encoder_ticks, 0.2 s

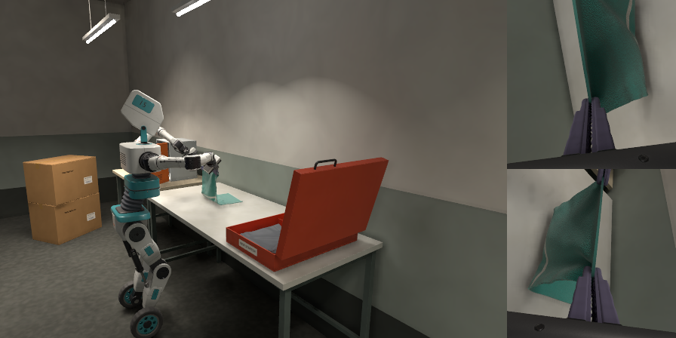R joints 102 64 -101 117 -89 33 -52, 534 -123 1046, 52 63 -58, 73 2 68, 3. L joints 131 38 -126 124 -115 50 4, 531 113 1043, 67 -19 -72, -74 -1 -68, 3. Torso joints 356. Base. Camera -467 -2170 1512, 53 83 -19, 84 -54 1
3211,2775,895,3381,1036,2420,1456,3,3540,2480,612,3456,744,2616,2088,3,356,0,0,2048

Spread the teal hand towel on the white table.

3204,2798,879,3425,1011,2424,1501,0,3533,2483,602,3492,738,2626,2115,0,355,0,0,2048
